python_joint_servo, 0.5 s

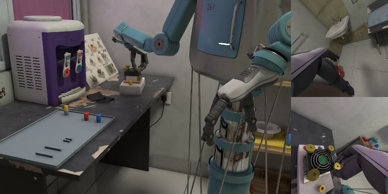R joints 18 11 68 88 -47 -108 92, 122 -615 842, 0 0 -100, -99 -12 0, 18, tips 15 29 124, 24 63 125, 6 62 125. L joints -21 56 3 134 29 -64 38, 350 340 921, 0 0 -100, -100 0 0, 96, tips 15 12 123, 21 -106 124, 4 -106 125. Torso joints 380. Base. Camera 740 742 1163, -42 -86 -31, -90 43 2
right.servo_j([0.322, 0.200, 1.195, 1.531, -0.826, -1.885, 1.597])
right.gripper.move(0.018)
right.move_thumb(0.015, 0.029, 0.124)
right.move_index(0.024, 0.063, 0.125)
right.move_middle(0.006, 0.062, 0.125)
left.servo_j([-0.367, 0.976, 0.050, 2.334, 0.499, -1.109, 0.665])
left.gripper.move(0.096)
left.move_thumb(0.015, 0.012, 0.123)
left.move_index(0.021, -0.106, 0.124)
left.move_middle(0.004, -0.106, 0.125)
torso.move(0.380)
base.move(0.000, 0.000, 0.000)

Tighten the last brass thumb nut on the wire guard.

right.servo_j([0.096, 0.076, 1.106, 1.798, -0.604, -1.660, 1.175])
right.gripper.move(0.024)
right.move_thumb(0.014, 0.026, 0.124)
right.move_index(0.024, 0.066, 0.125)
right.move_middle(0.006, 0.065, 0.125)
